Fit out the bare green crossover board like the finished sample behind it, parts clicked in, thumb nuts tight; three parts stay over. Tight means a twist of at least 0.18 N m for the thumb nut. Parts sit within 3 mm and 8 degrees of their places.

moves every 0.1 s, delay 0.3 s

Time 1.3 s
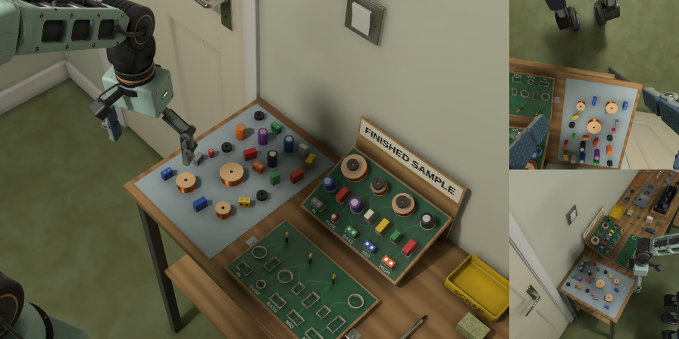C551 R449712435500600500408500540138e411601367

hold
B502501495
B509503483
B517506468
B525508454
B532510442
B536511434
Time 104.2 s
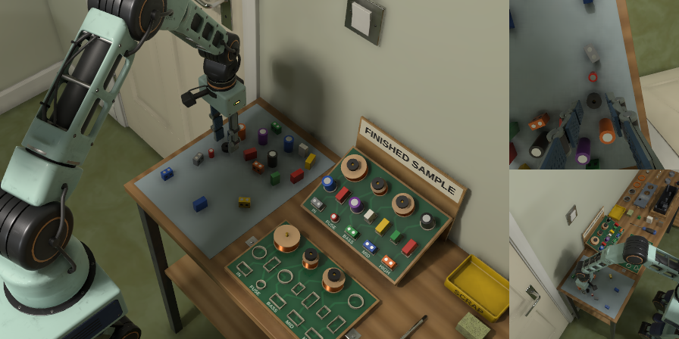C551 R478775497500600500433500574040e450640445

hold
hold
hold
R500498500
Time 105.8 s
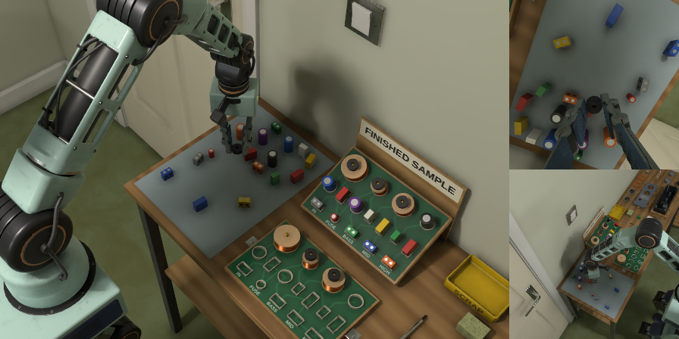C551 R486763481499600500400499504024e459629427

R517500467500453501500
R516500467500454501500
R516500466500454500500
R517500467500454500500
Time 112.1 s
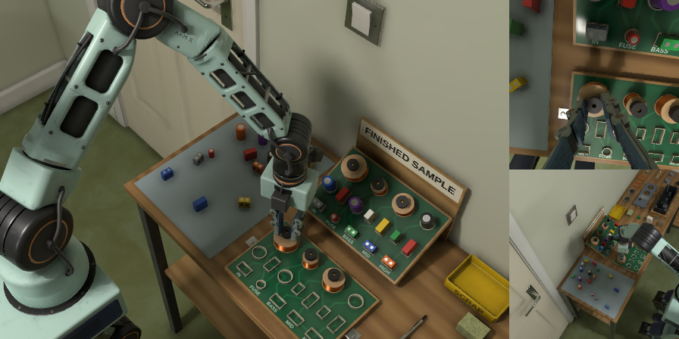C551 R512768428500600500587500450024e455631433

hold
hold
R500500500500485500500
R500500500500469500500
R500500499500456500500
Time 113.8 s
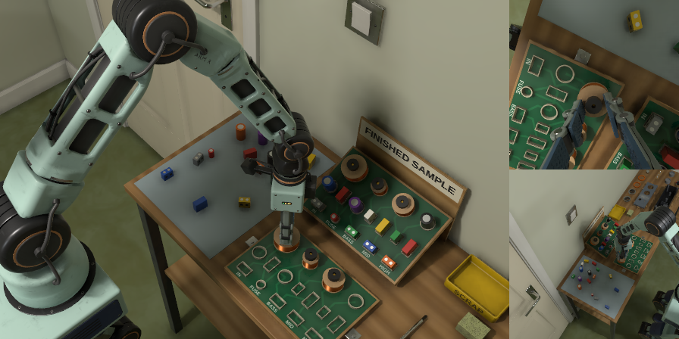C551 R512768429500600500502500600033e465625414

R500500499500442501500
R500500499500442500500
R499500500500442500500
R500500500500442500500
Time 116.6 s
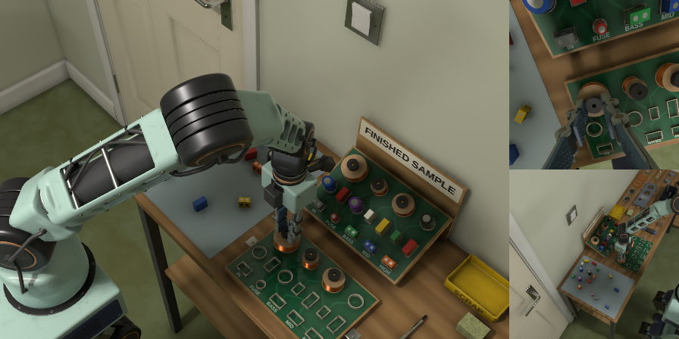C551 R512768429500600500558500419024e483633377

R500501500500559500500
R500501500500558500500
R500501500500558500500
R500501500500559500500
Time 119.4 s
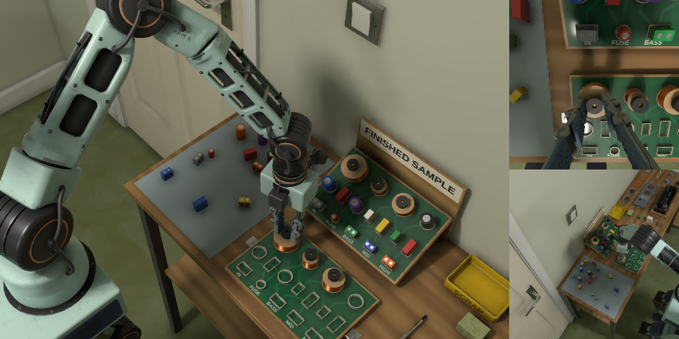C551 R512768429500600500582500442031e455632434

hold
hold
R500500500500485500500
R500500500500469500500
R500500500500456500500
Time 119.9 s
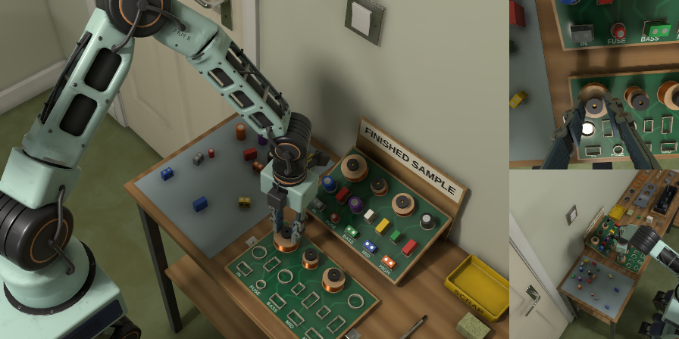C551 R512768428500600500580500440032e454632435

R500500500500446500500
R500500500500442500500
R500499500500441500500
R500500500500441500500
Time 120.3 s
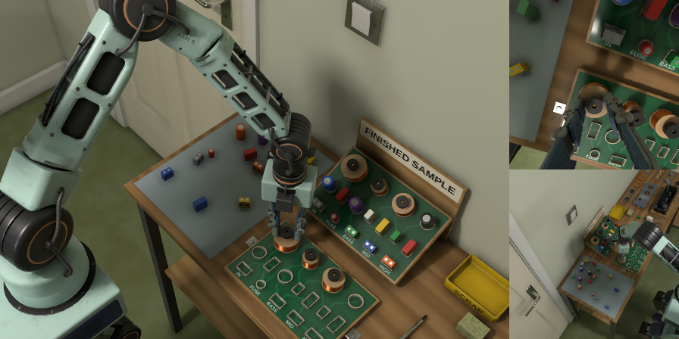C551 R512768429500600500599500487032e457630431

R500500500500441500500
R500500499500442500500
R500500499500442500500
R500500500500441500500
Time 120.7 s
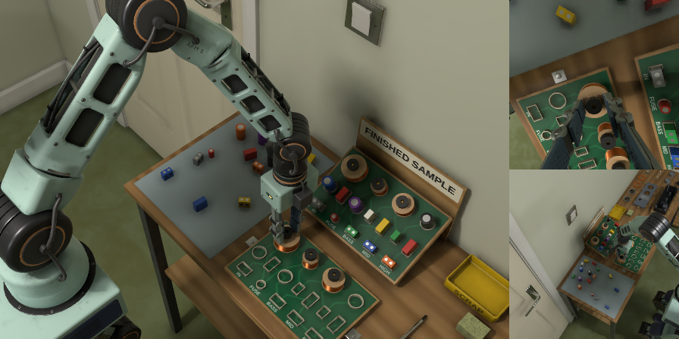C551 R512768429500600500572500569032e461627422

R500500500500443500500
R500500500500443500500
R500500500500442500500
R500500500500442500500
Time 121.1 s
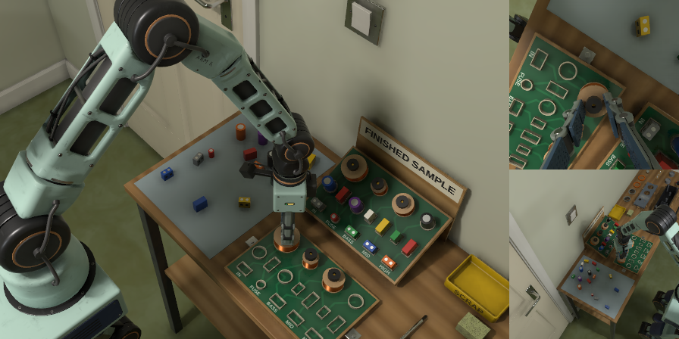C551 R512768429500600500492500600032e465625414

R500500500500443500500
R500500500500442501500
R500500500500441501500
R500500499500442500500
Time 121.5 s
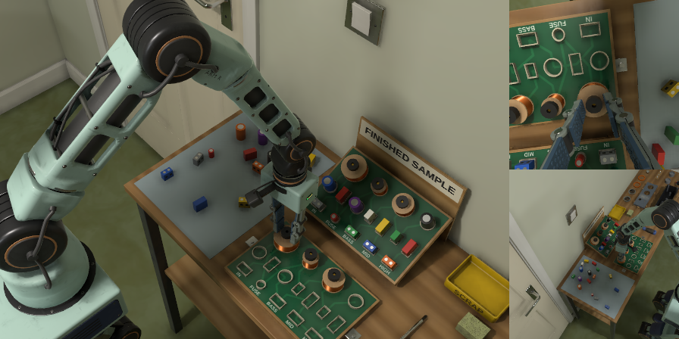C551 R512768429500600500418500558032e470624406

R499500500500443500500
R499500500500442500500
R500500500500443500500
R500500500500442500500
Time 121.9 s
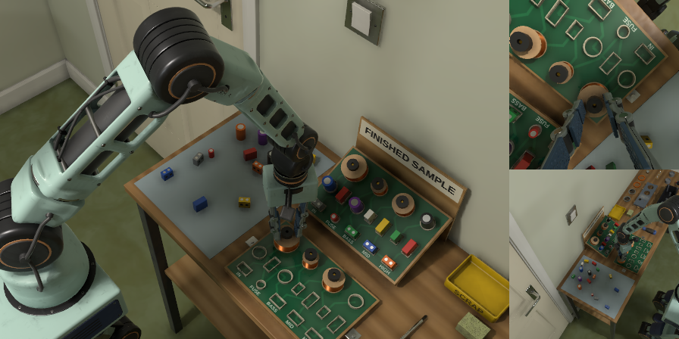C551 R512768428499600500404499472032e474625397

R500500500500441500500
R500500500500443500500
R500501500500442500500
R500501500500442501500
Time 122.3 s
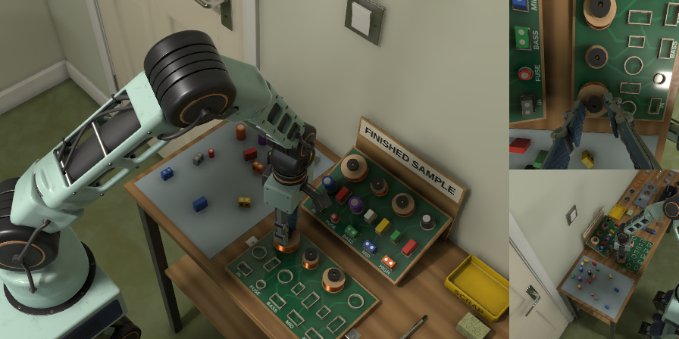C551 R512768429500600499460499408032e478628389

R500500500500444501500
R500500500501453500500
R499500500501463500467
R500500499500479500500
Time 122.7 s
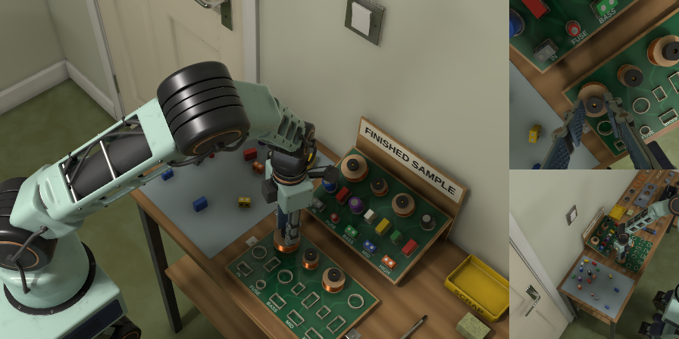C551 R512768429499600499545500411032e482632380

hold
hold
hold
R500500500500500500500
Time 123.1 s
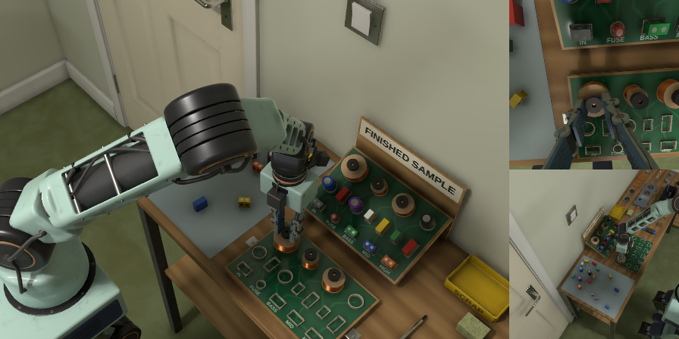C551 R512768429500600500580500440025e484634374

hold
hold
R500500500500515500500
R500500500500531500500
R500500500500545500500
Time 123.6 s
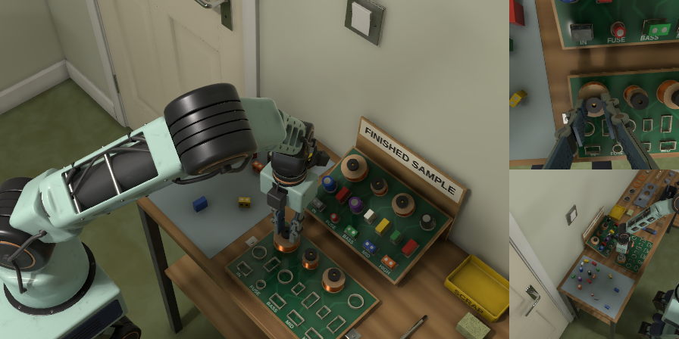C551 R512768429500600500580500440025e484634374

R500500500500554500500
R500501500500558500500
R500501500500558500500
R500501500500558500500
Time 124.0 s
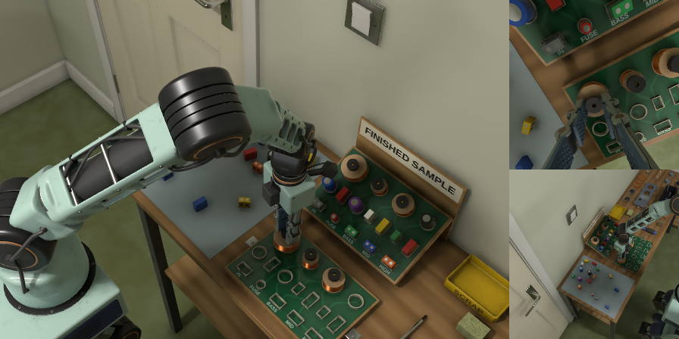C551 R512768429499600500540500408025e482632378

R500501500500558500500
R500501500500557500500
R500501500500558500500
R500500500500558500500
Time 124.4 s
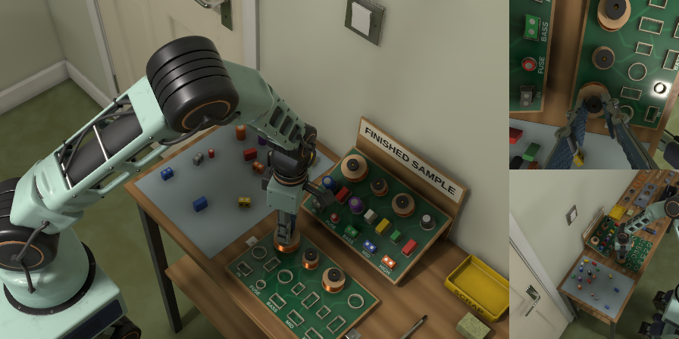C551 R512768429499600500454500411025e479628387

R500500500499559500500
R500500500499558500500
R500500500499557500500
R500500500500559500500
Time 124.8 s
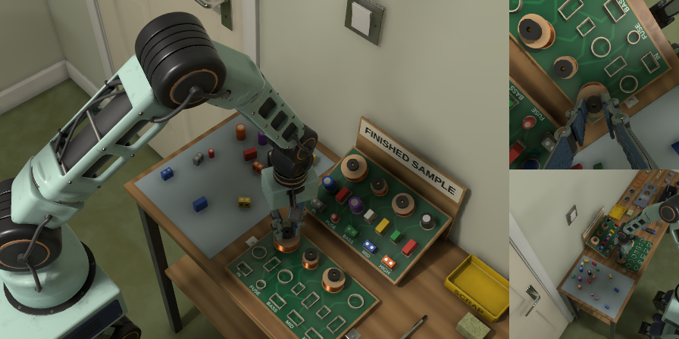C551 R512768428499600501402499479025e475626395

R500500500500557500500
R500500500500558500500
R500500500500558501500
R500500500500558501500
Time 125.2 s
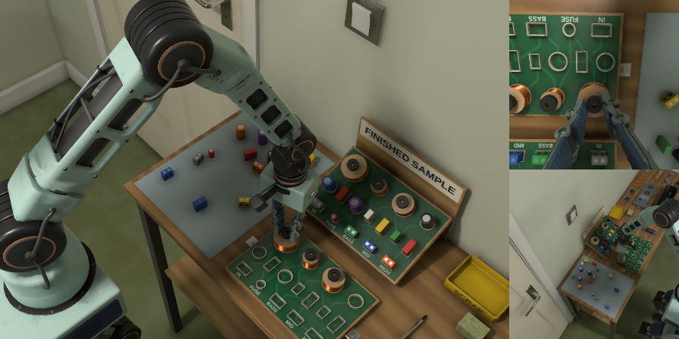C551 R512768428499600500422499562025e470624404

R500500500500559500500
R500500501500557500500
R500500501500557500500
R500500501500559500500
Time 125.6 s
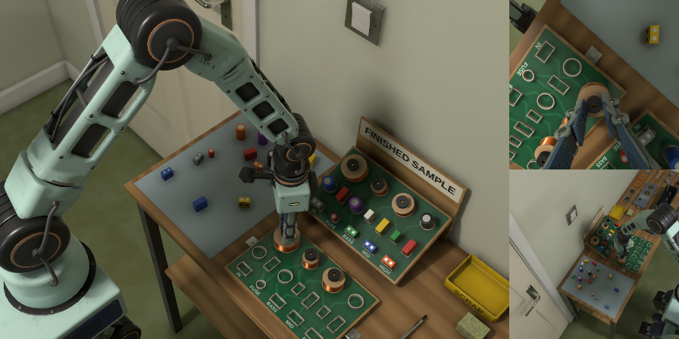C551 R512768428499600500500500600025e466625412

R500501501500558500500
R500501501499557500500
R500501501499557500500
R500501501500558500500
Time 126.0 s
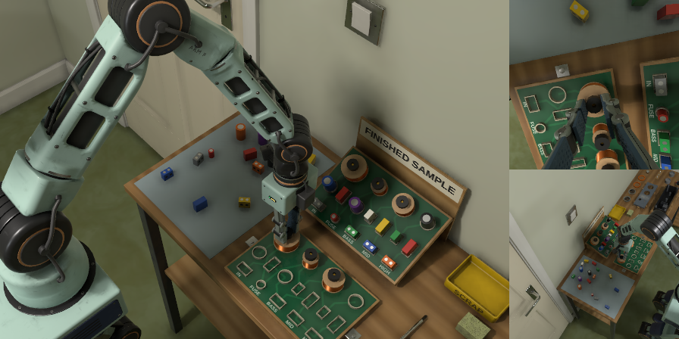C551 R512768428499600501577500563025e462626420

R500501501500556500500
R500501501500549500500
R500501501500537500510
R500501501500520500508
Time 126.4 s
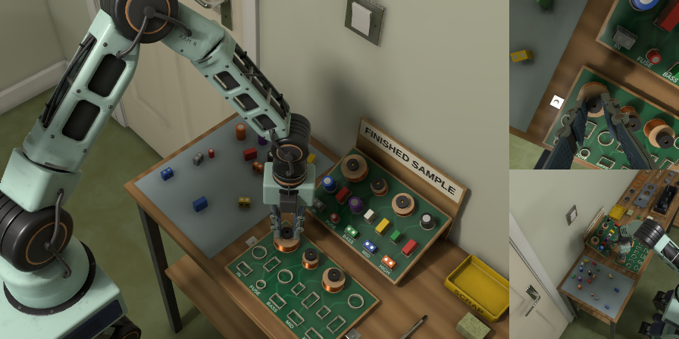C551 R512768428500600500598500481025e458629429

hold
hold
R500500499500500500500
R500500500
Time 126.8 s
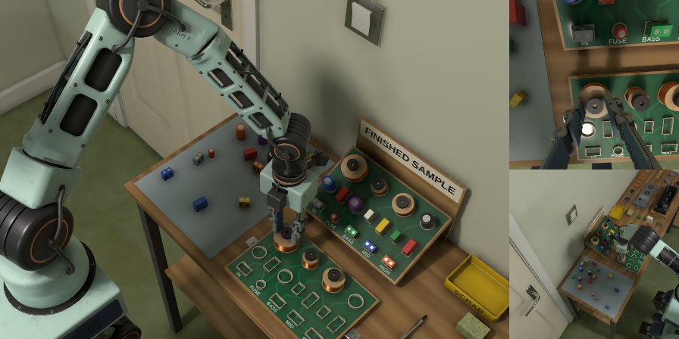C551 R512769429500600500580500440033e454632435

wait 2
R500500500500485500500
R500500500500469500500
R500500500500456500500
R500500500499446500500
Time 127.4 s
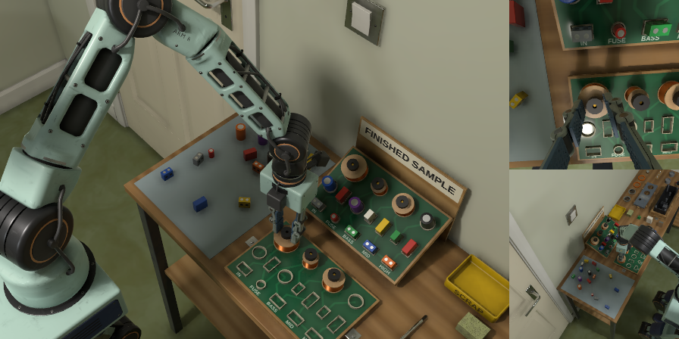C551 R512769428500600500580500440033e454632435

R500500500499443500500
R500499500500442500500
R500499499500441500500
R500500499500441500500
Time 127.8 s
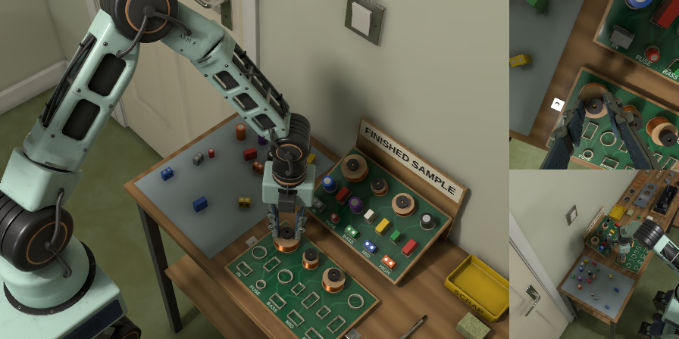C551 R512769428500600500600500499033e458629429

R500500500500443501500
R500500500500442501500
R500500500500443500500
R500500500500443500500
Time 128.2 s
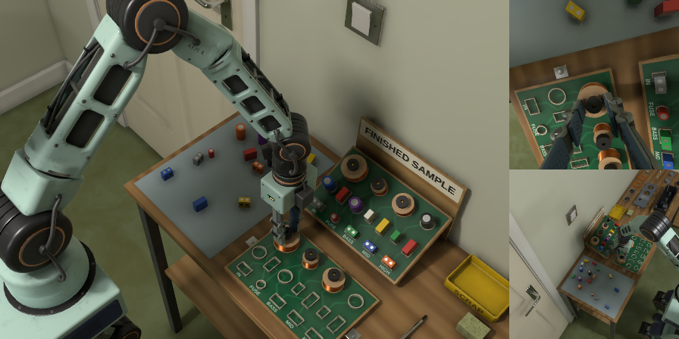C551 R512769428500600500564500577033e462626420

R500500500500442500500
R500500500500442500500
R500500500500442501500
R500500500500442501500
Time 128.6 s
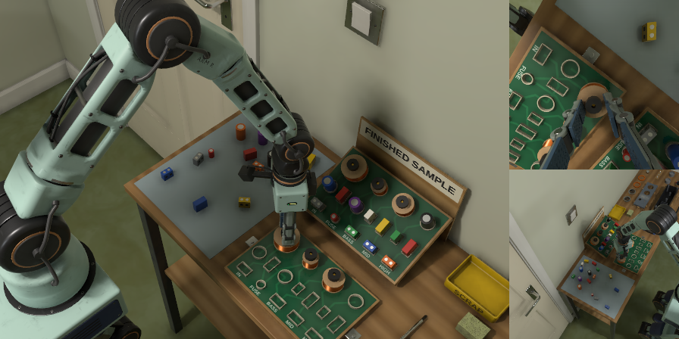C551 R512768429500600500482500598033e467625412

R500500499500443500500
R499500499500442500500
R500500500500442500500
R500501500500443500500
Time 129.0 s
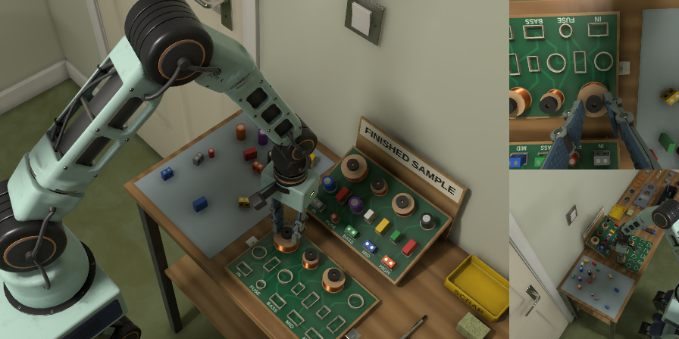C551 R512768429499600500412499548033e471625404

R500500500500442500500
R500500500500442501500
R500500500500442501500
R500500500501443500500
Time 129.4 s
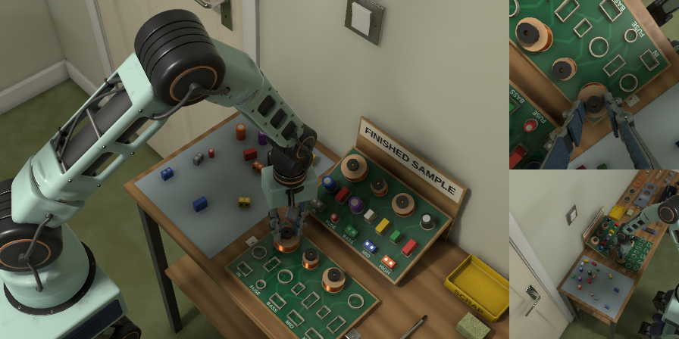C551 R512768429500600499407499462033e475626395

R500500500501442500500
R500501500500443500500
R500500500500442500500
R499500500500444500500
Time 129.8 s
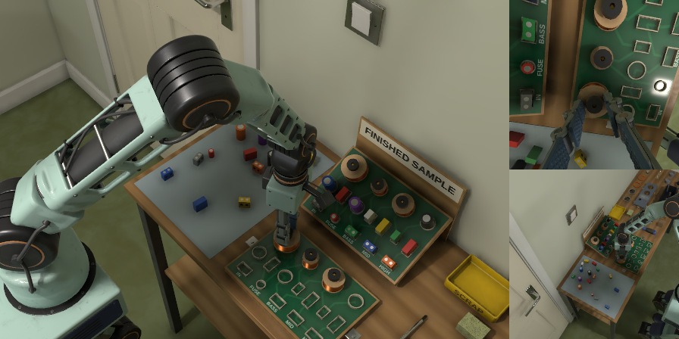C551 R512768429499600500471500404033e479629386

R500500500500452500500
R500501500500463500467
R500500500500479500500
hold
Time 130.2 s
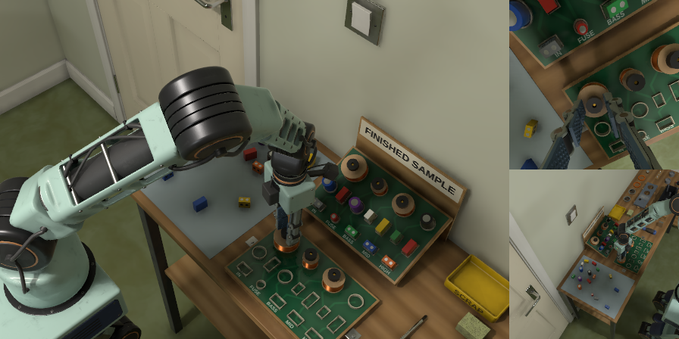C551 R512768429500600500554500416033e483633378

hold
hold
hold
hold
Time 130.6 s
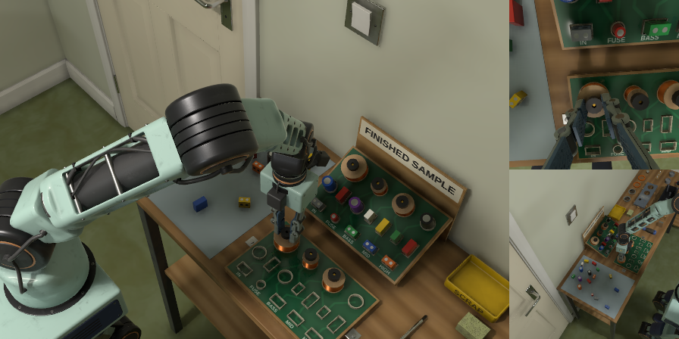C551 R512768429500600500580500440025e484635375

hold
R500500500500514500500
R500500500500530500500
R500500500500542500500
R500500500500551500500
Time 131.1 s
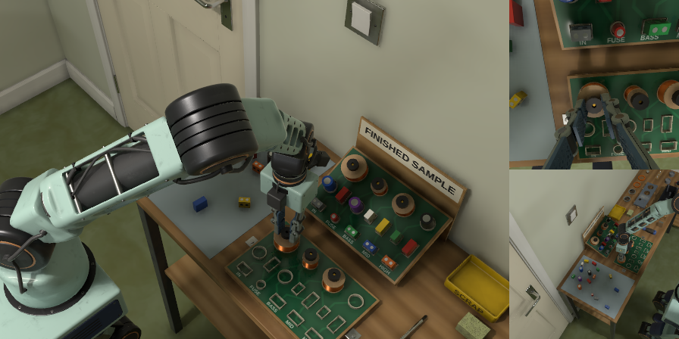C551 R512768429500600500578500437025e484635375

R500500500500556500500
R500500500500555500500
R500500500500555500500
R500500500500556500500
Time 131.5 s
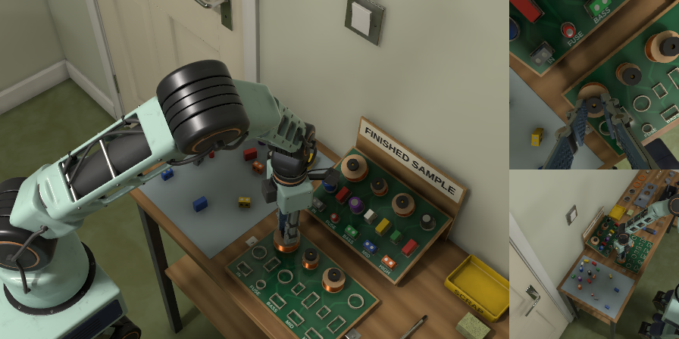C551 R512768429499600500521500402025e482631381

R500500500500556500500
R500500500500557500500
R500500500500556500500
R500500500500555500500
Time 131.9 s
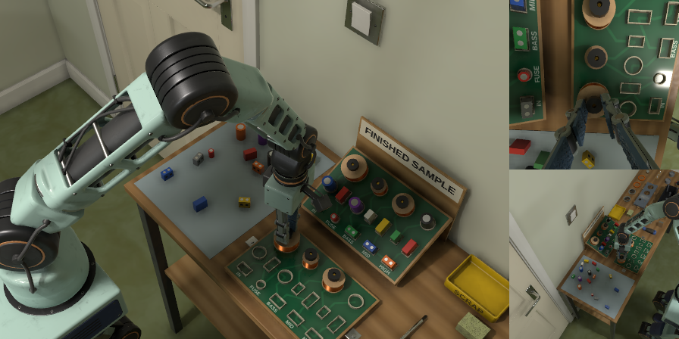C551 R512768428499600500440499420025e478628389

R500500500499556500500
R500500501499556500500
R500500501499557500500
R500500501500557500500
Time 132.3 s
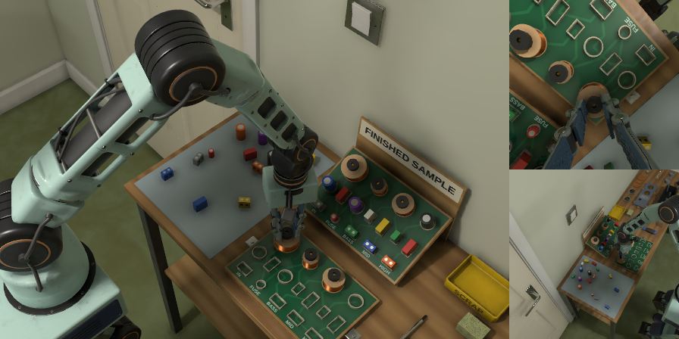C551 R512769428499600501400499492025e474626396

R500500501500555500500
R500500501500555500500
R500500501500555500500
R500500501500556500500
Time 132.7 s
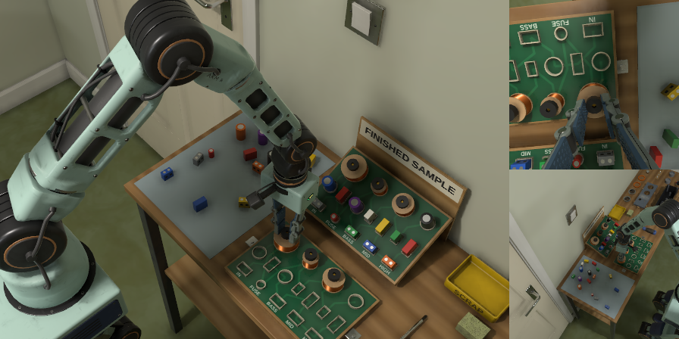C551 R512769428499600500429499571024e470625405

R500500501500555500500
R500500501500555500500
R500500501500556500500
R500500501500555500500
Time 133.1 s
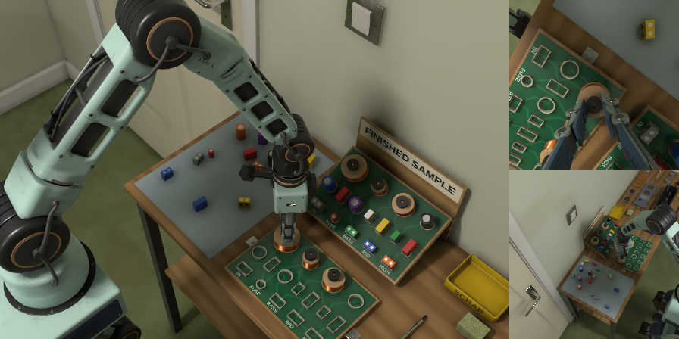C551 R512769428499600500507500600024e466625413

R500500501500556500500
R500500501500557500500
R500500501500556500500
R500500501500554500500
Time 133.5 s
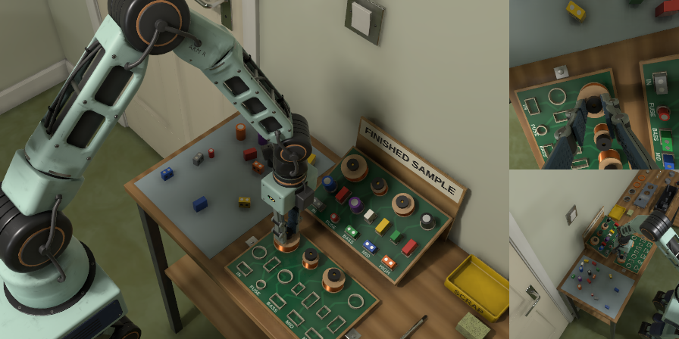C551 R512769428500600500579500561024e462627421

R500500501500546500500
R500500501500536500500
R500500501500527500500
R500500501500519500500
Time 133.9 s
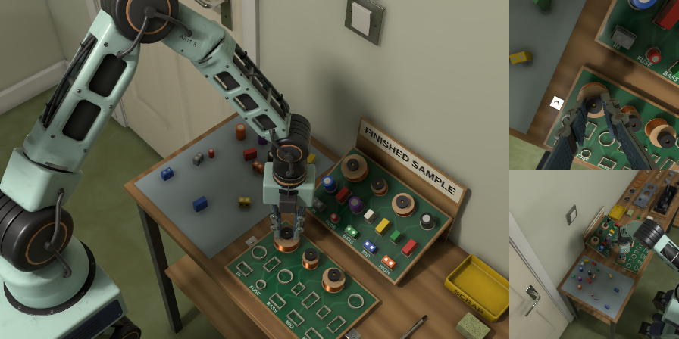C551 R512769428500600500598500482024e458629430

R500500501500516500500
R500500501500516500500
R500500501500515500500
R500500501500515501500
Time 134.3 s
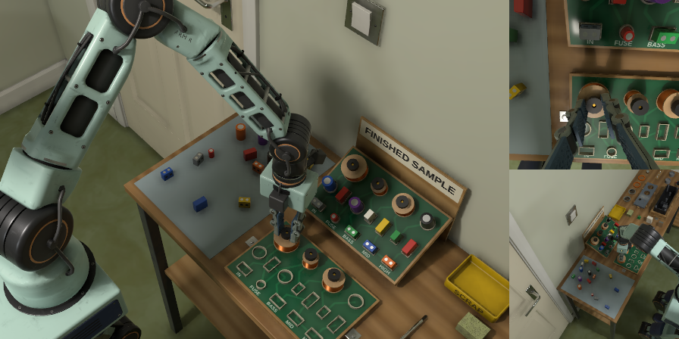C551 R512769428500600500584500446024e455632434

R500500501500515501500
R500500501501515500500
R500500501501516500500
R500500501500516500500
